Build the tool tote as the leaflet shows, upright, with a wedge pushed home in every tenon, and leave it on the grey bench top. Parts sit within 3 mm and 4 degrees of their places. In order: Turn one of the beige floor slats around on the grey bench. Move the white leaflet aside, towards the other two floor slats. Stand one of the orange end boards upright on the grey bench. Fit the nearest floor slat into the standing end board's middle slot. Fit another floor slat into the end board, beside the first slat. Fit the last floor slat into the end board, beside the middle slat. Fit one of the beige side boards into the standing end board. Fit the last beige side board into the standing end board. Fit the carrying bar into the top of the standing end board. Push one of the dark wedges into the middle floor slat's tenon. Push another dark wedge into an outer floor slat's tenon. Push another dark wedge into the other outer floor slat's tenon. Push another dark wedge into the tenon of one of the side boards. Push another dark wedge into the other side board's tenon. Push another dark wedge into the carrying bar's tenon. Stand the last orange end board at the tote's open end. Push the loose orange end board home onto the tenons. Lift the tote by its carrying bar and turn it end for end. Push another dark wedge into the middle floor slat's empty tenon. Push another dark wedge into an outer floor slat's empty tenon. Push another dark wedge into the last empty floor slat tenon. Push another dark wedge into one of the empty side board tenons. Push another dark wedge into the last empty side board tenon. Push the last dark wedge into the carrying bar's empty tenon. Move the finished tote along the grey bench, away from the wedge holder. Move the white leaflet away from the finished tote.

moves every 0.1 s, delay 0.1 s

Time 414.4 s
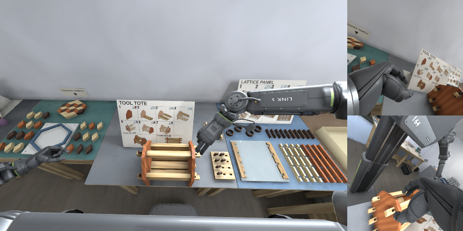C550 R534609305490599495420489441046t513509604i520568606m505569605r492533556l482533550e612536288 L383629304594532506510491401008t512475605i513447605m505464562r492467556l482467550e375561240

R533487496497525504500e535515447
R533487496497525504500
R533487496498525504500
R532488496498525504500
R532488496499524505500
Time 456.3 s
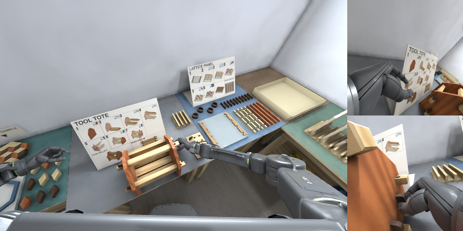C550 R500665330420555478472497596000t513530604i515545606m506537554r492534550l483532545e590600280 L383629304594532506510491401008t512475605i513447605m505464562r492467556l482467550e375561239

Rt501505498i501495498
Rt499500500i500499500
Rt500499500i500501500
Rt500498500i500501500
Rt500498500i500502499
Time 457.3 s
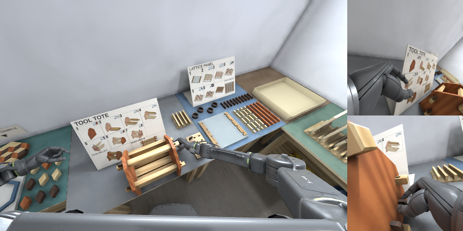C550 R500665330420555478472497596010t512523604i513555605m506536558r492534552l482532546e590600280 L383629304594532506510491401008t512475605i513447605m505464562r492467556l482467550e375561239

Ri500498501m500500502r500500503
Rt501498501
Rl500500501
Ri500499500m499500502
hold
Rt501499500
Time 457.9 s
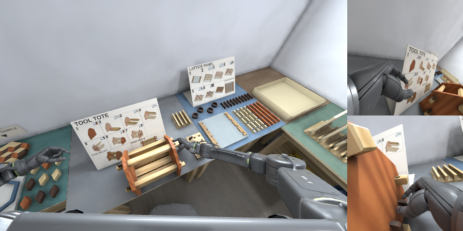C550 R500665330420555478472497596011t512522605i513554606m505536562r492534555l482532550e590600280 L383629304594532506510491401008t512475605i513447605m505464562r492467556l482467550e375561239

hold
R500496499
R500492499
R500489499
R500488499
Rt502500500
hold
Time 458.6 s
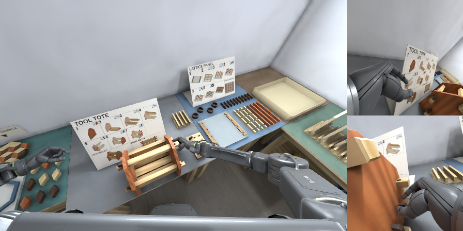C550 R500662330420556478472497596011t512521604i513554606m505536562r492534555l482532550e591599280 L383629304594532506510491401008t512475605i513447605m505464562r492467556l482467550e375561239

hold
hold
Rt502503500i500496500
Rt501505500i500494500
hold
Rt501505500i501494500
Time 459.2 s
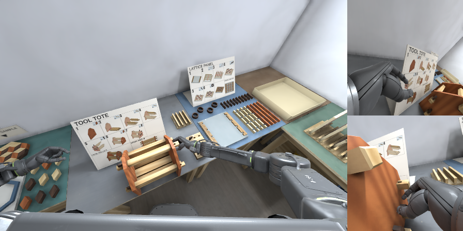C550 R500661330420555478472497596007t512524604i513550606m505536562r492534555l482532550e592598280 L383629304594532506510491401008t512475605i513447605m505464562r492467556l482467550e375561239

Rt501504500i501494500
R501499499t501504500i501494499
Rt501504500
Rt500505500i500497499
Rt500505500
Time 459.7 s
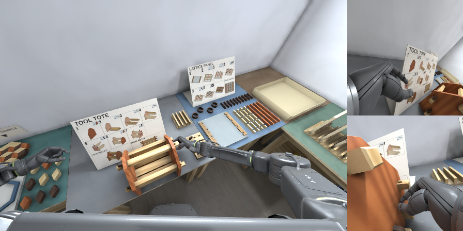C550 R500661330420555478472497596000t512529604i514543605m505536562r492534555l482532550e592598280 L383629304594532506510491401008t512475605i513447605m505464562r492467556l482467550e375561239

Rt500505500
Rt500505500
Rt501504499i501496499
Rt501505498i501495498m500500498r500500498l500501499
Rt501505498i501494498l500500498
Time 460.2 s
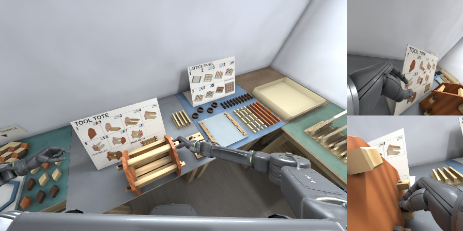C550 R500661330420555478472497596000t512534605i514543606m505536562r492534555l482532550e592598280 L383629304594532506510491401008t512475605i513447605m505464562r492467556l482467550e375561239

Rm501500497r500500497
hold
Rl501500499
Rl501500499
Rl501500499
Rl500499499
Rl500499499
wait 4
Rt500502500i500499500m499500504r499500504l500501504
R500500499500500499500t501505499i501496499m499500502r499500502l500501503
R500500498499500498500m500501500r500501500l500502501
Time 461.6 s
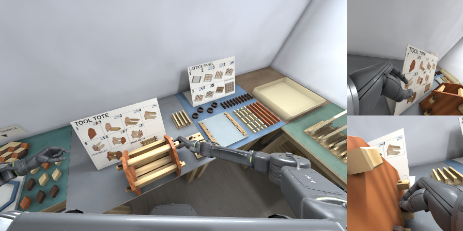C550 R500661330420555478472497596000t512533605i514543606m505536561r492533554l482532548e592598280 L383629304594532506510491401008t512475605i513447605m505464562r492467556l482467550e375561239

R500499498499500498500t501506498i501494498m500500498l500501499
R500499498499500498500m500500498r500500498l500501498
R500499499499501498500m500500498r500500498
R499499499499501497500i501495498
Rt501505498l500500499
